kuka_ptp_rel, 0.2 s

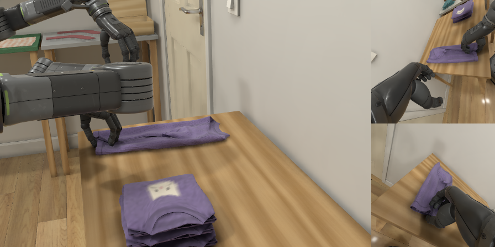R joints 93 -7 -98 110 47 -110 122, 376 111 17, 8 -1 -100, 98 -16 8, 25, tips 14 24 125, 21 65 125, 4 63 126, -13 64 121, -28 65 109. L joints 99 72 -73 99 112 -74 -32, 486 315 163, 0 0 -100, -50 86 0, 60, tips 15 -9 124, 21 -84 126, 4 -84 125, -12 -84 122, -27 -87 109. Torso joints 179. Base. Camera 147 -993 489, 36 86 -37, 91 -40 -5

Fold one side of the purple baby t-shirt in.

R: GRIP(12.9)
R: SET_thumb({thumb_x -0.1, thumb_y 2.9, thumb_z -0.7})
R: SET_index({index_x 0.0, index_y -4.5, index_z 0.0})
R: SET_middle({middle_x 0.0, middle_y -3.1, middle_z 0.1})
R: SET_ring({ring_x 0.0, ring_y -3.1, ring_z 0.0})
R: SET_little({little_x -0.1, little_y -3.4, little_z 0.0})
L: GRIP(59.5)
